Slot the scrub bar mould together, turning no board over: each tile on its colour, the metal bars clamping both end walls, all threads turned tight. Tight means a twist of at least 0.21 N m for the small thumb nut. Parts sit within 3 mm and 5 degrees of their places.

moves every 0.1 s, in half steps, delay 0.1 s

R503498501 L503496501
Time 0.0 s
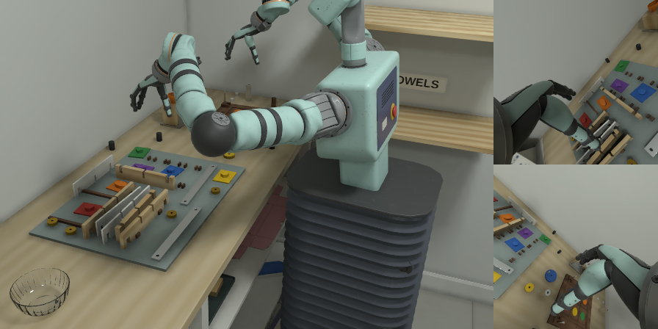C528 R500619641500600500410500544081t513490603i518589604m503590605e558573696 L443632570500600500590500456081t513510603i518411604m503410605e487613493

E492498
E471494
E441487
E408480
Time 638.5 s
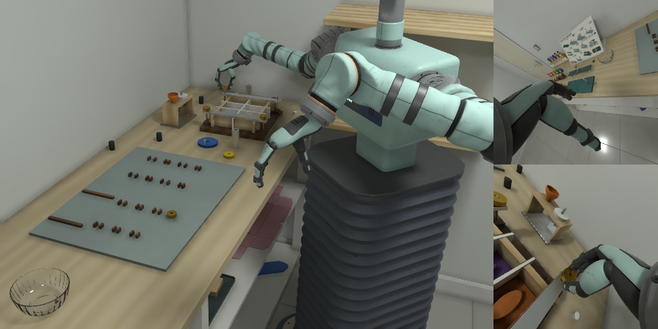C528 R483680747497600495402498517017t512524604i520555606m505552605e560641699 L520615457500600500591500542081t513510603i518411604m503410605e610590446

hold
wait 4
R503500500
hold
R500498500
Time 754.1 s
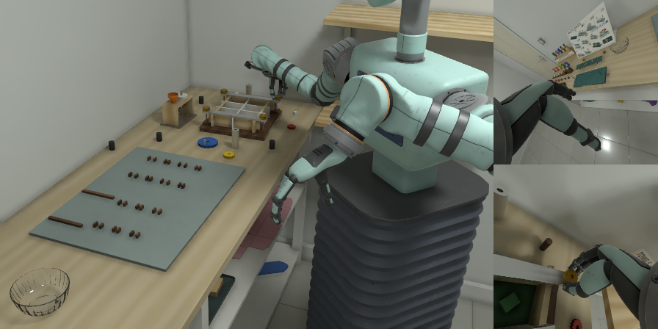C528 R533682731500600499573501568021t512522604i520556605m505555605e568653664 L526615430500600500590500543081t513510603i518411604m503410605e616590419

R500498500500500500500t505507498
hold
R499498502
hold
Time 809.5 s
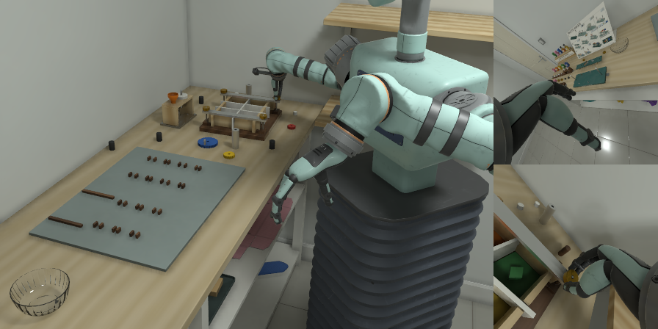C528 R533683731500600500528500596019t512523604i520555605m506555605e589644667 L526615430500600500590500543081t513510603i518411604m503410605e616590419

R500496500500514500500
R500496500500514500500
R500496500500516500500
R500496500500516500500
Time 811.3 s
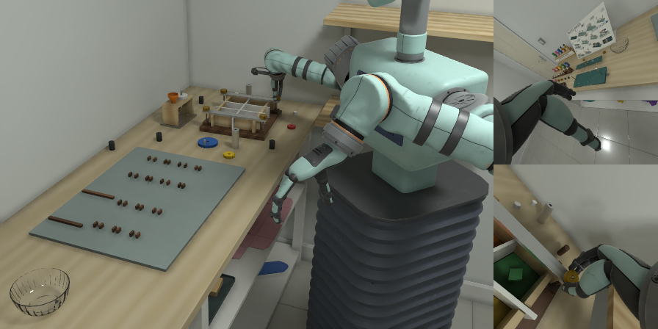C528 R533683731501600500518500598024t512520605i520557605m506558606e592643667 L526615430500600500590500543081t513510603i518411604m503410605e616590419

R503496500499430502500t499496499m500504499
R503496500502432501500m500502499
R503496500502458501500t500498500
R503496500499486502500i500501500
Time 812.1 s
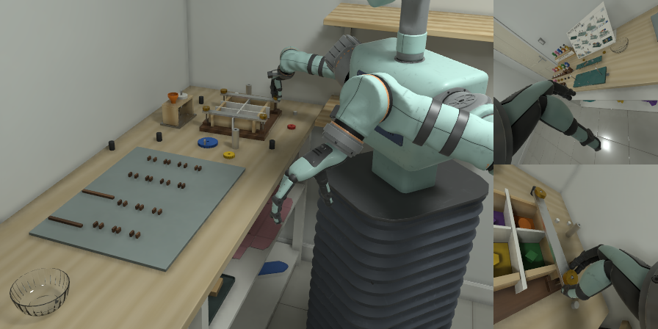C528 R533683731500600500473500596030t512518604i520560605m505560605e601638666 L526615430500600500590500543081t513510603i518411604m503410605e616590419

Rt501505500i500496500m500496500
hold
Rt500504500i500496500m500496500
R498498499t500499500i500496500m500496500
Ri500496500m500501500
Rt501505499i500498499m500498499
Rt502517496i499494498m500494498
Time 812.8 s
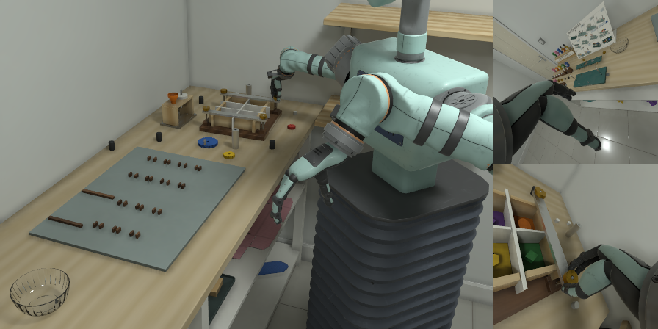C528 R533683731500600500473500596022t513521604i520555605m505556605e601638666 L526615430500600500590500543081t513510603i518411604m503410605e616590419

Rt503525492i498490496m499489496
Rt502519494i498492497m500492497
Rt502521493i498490497m500491496
Rt502517495i499491498m500492497
Rt502519494m500491497
Rt502518494m500492497
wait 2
R500496500500514500500
R500496500500528500500
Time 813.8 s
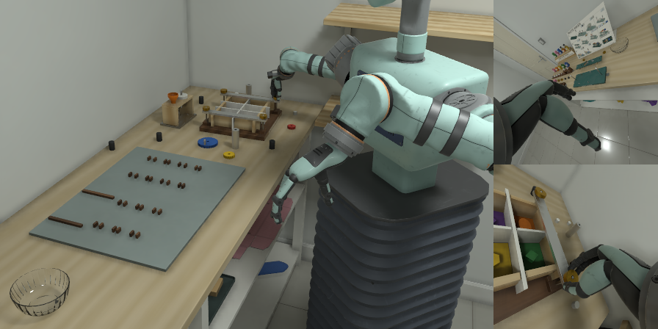C528 R533683731500600500475500597020t512522604i520554605m505556605e600639666 L526615430500600500590500543081t513510603i518411604m503410605e616590419

R500496500500534500500t503519494i498491497m499491497
R500496500500536500500t504522492i498490496m499490496
R500496500501536498500t504524491i498488496m499489495
R500496500501534498500t505526490m500488495
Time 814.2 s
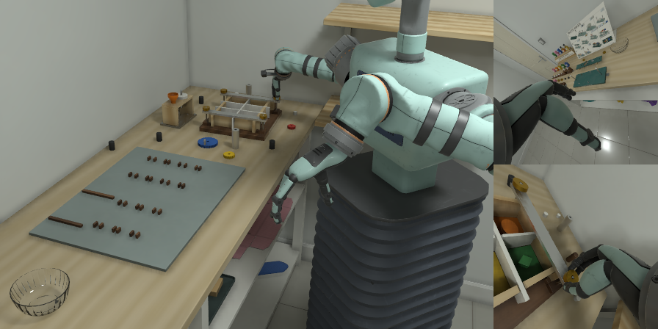C528 R533683731500600500501500600020t511522604i520554605m505555605e595641667 L526615430500600500590500543081t513510603i518411604m503410605e616590419

R500496500500530500500
R500496500500526500500
R500496500500516500500
hold
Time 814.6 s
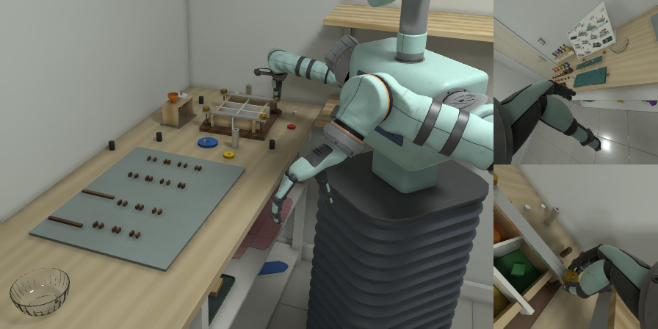C528 R533683731500600500522500598019t511523604i521554605m505555605e591643667 L526615430500600500590500543081t513510603i518411604m503410605e616590419

hold
hold
R502496501500504500500
R503496500500508500500
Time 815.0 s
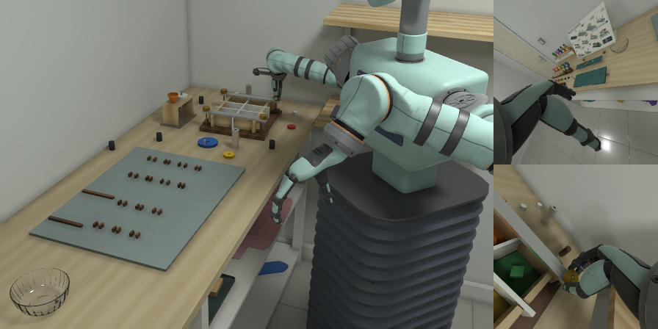C528 R533683731500600500523500597019t511523604i521554605m505555605e591644667 L526615430500600500590500543081t513510603i518411604m503410605e616590419

R502496501500510500500
R502496501500512500500t504522492i498489496m500490496
R500496500500514500500t504519494i498491497m500492497
R500496500500516500500t504518494i498492497
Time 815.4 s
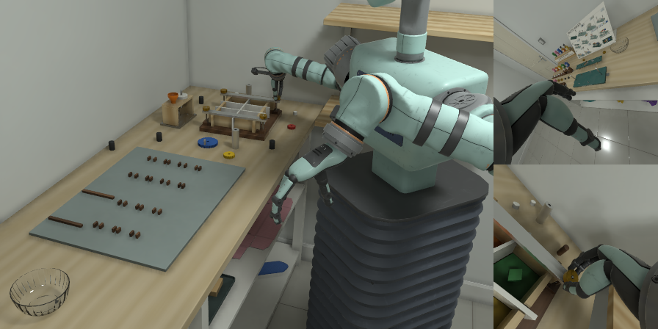C528 R533683731500600500533500595020t512523604i521554605m506555605e588645667 L526615430500600500590500543081t513510603i518411604m503410605e616590419

R500496500500516500500t504519494i498491497e485500503
R500496500500516500500t504522493i498490497m499490496
R500496500500516500500t505525491i498488496m499489495
R500496500500516500500t505526490m499488495
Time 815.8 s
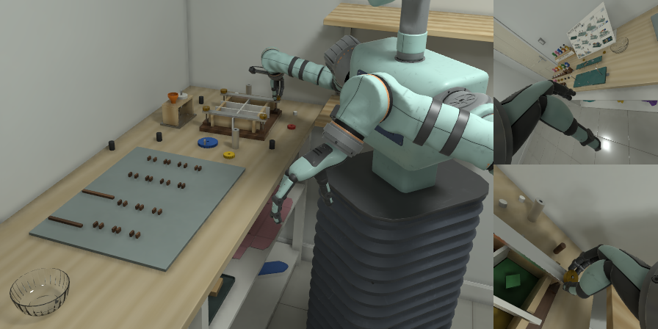C528 R533683731500600500544500590020t512523604i520554605m505555605e585645668 L526615430500600500590500543081t513510603i518411604m503410605e616590419

R501496498500514500500
R500496500500508500500
hold
R503496500
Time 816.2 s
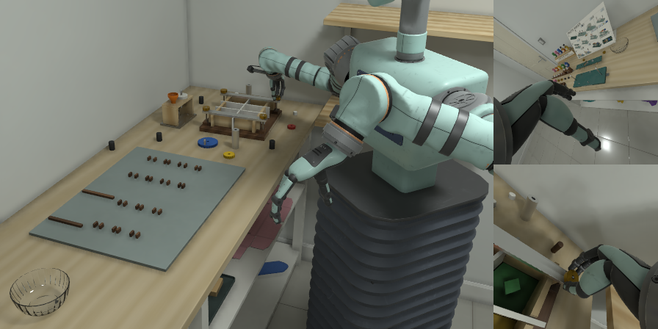C528 R533683731500600500550500587019t512523604i520554605m504555605e583646668 L526615430500600500590500543081t513510603i518411604m503410605e616590419

hold
hold
hold
hold
R501496498500490500500t502513496i499494498m500494498
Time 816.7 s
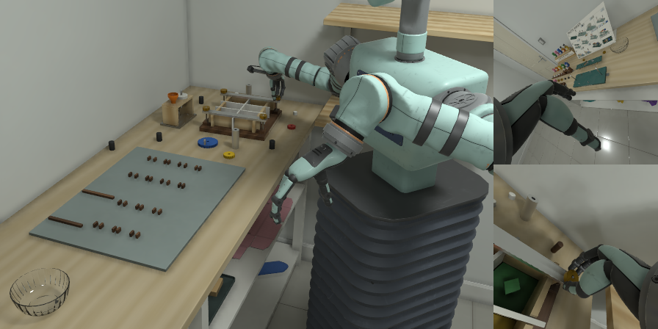C528 R533683731500600500550500587019t512523604i520554605m504555605e583646667 L526615430500600500590500543081t513510603i518411604m503410605e616590419

R501496498500478500500t499500500i500499500m500499500
R501496498500470500500t500499500i500501500m500501500
R501498498500462500500t499498500i500502500m500502500
R501498498499448502500t500498500i500502500m500502500
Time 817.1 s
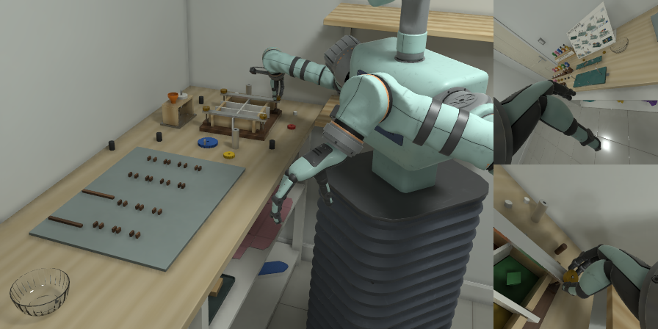C528 R533683731500600500529499596023t513521604i521556605m504557605e589644668 L526615430500600500590500543081t513510603i518411604m503410605e616590419

R501496498499434502500t500498500i500503500m500502500
R503496500500428500500t500497500m500502500
R502496501500434500500i500502500m501502500
R502496501500460503500i500502500
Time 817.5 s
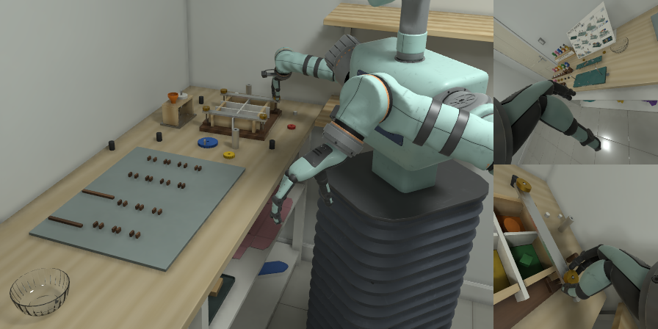C528 R533683731501600500479500598028t512518604i521559605m504560605e600638667 L526615430500600500590500543081t513510603i518411604m503410605e616590419

R503496500500486503500
hold
hold
Rt500503500i499498500m501498500
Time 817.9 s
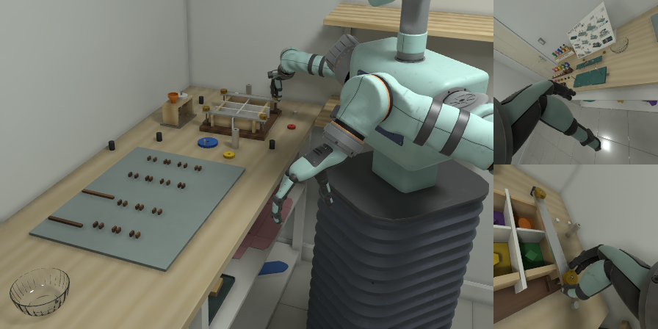C528 R533683731500600500473500596030t512518604i521560605m505560605e601638666 L526615430500600500590500543081t513510603i518411604m503410605e616590419

Rt500505500i499495500m501495500
R501498498
Rt500501500i500496500m500495500
Rt500499500m499500500
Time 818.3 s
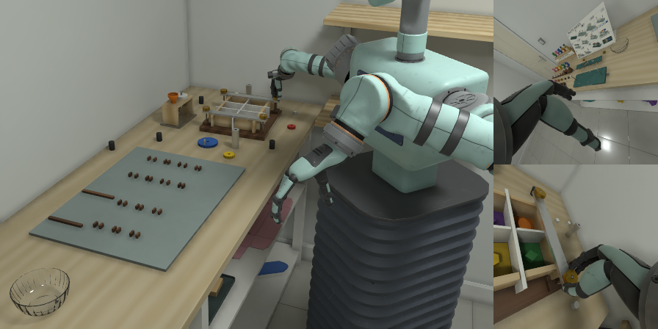C528 R533683731500600500473500596021t512521604i520555605m505556605e602638666 L526615430500600500590500543081t513510603i518411604m503410605e616590419

Rt501509498i500496499m499495498
Rt502521494i499491497m499491496
Rt503528490i498487496m500487495
Rm500488495
Rt503527490i498486496m500487495
Rt503526490
Ri498486495
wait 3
R500498500500514500500
R500498500500528500500
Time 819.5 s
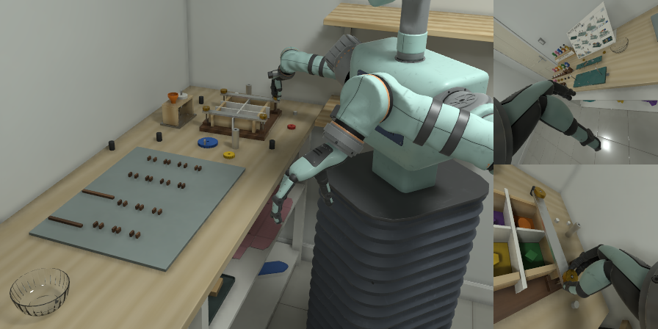C528 R533683731500600500475500597019t512523604i520555605m505554605e601639666 L526615430500600500590500543081t513510603i518411604m503410605e616590419

R500496500500534500500
R500496500500536500500
R500498500500536500500
R500498500500534500500t506527489e474506507
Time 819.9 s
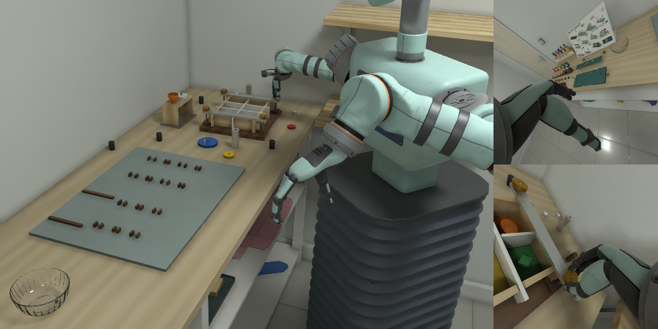C528 R533683731499600500500500600019t510523604i520554605m505554605e596641667 L526615430500600500590500543081t513510603i518411604m503410605e616590419

R500496500498530499500
R500496500498526499500
R500498500501516498500
hold
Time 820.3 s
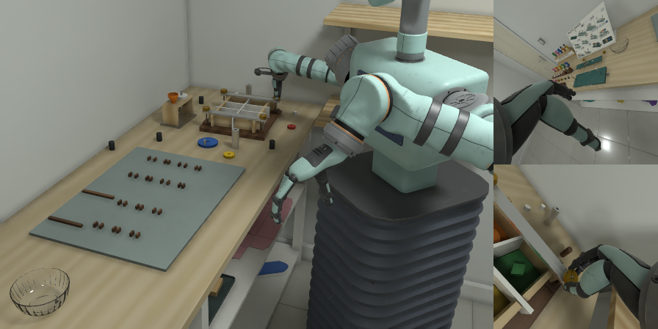C528 R533683731500600500522500598019t510523604i520554605m505555605e592642668 L526615430500600500590500543081t513510603i518411604m503410605e616590419

R501496498500500500500
hold
Rt507527489
R500498500500502500500
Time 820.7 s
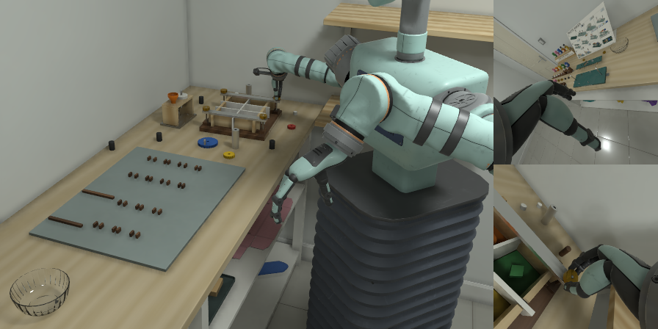C528 R533683731500600500522500597019t510523604i520554605m505555605e592642668 L526615430500600500590500543081t513510603i518411604m503410605e616590419

R500498500500504500500
R500496500500508500500
R500498500500510500500
R500498500500514500500
